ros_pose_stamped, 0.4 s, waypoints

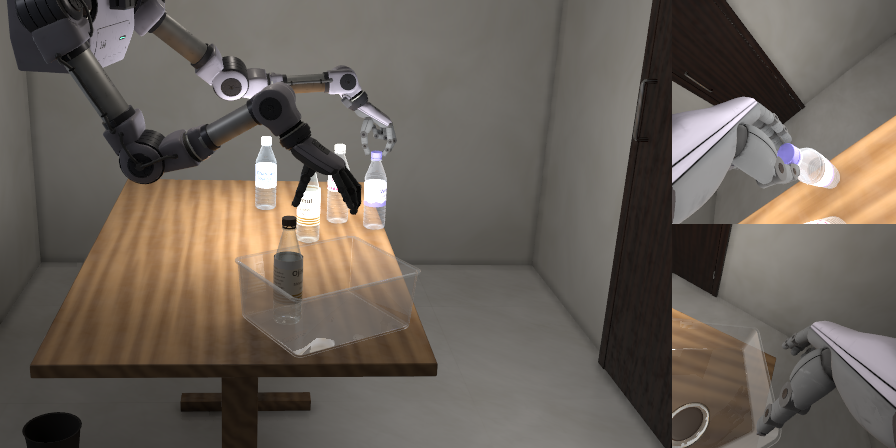R 583 -217 298, 0 0 -100, 100 0 0, 96, tips 15 -12 123, 26 105 124, 5 106 125, -16 106 122, -40 102 103. L 645 521 228, 0 0 -100, -99 -12 0, 32, tips 15 -22 125, 22 -68 126, 5 -68 125, -11 -40 66, -27 -38 59. Base. Camera 759 -1875 826, -9 94 -32, 99 10 4
right_pose: {position: {x: 0.5832, y: -0.2170, z: 0.2980}, orientation: {x: -0.707, y: -0.707, z: 0.000, w: 0.000}}
right_gripper: {position: 0.0960}
right_thumb: {thumb_x: 0.0150, thumb_y: -0.0121, thumb_z: 0.1231}
right_index: {index_x: 0.0259, index_y: 0.1054, index_z: 0.1244}
right_middle: {middle_x: 0.0050, middle_y: 0.1063, middle_z: 0.1253}
right_ring: {ring_x: -0.0161, ring_y: 0.1062, ring_z: 0.1217}
right_little: {little_x: -0.0397, little_y: 0.1020, little_z: 0.1032}
left_pose: {position: {x: 0.6454, y: 0.5215, z: 0.2279}, orientation: {x: -0.750, y: 0.662, z: 0.001, w: 0.001}}
left_gripper: {position: 0.0316}
left_thumb: {thumb_x: 0.0151, thumb_y: -0.0216, thumb_z: 0.1247}
left_index: {index_x: 0.0223, index_y: -0.0679, index_z: 0.1256}
left_middle: {middle_x: 0.0050, middle_y: -0.0684, middle_z: 0.1254}
left_ring: {ring_x: -0.0113, ring_y: -0.0404, ring_z: 0.0655}
left_little: {little_x: -0.0271, little_y: -0.0377, little_z: 0.0593}
base: {forward: 0.0000, left: 0.0000, turn_left: 0.000}

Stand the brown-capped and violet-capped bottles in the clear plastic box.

right_pose: {position: {x: 0.5832, y: -0.2170, z: 0.2990}, orientation: {x: -0.707, y: -0.707, z: 0.000, w: 0.000}}
left_pose: {position: {x: 0.6454, y: 0.5215, z: 0.2299}, orientation: {x: -0.750, y: 0.662, z: 0.001, w: 0.001}}
left_gripper: {position: 0.0107}
left_thumb: {thumb_x: 0.0151, thumb_y: -0.0266, thumb_z: 0.1247}
left_index: {index_x: 0.0212, index_y: -0.0601, index_z: 0.1256}
left_middle: {middle_x: 0.0050, middle_y: -0.0619, middle_z: 0.1255}
left_ring: {ring_x: -0.0115, ring_y: -0.0405, ring_z: 0.0654}
left_little: {little_x: -0.0273, little_y: -0.0376, little_z: 0.0593}
base: {forward: -0.0001, left: -0.0003, turn_left: 0.000}
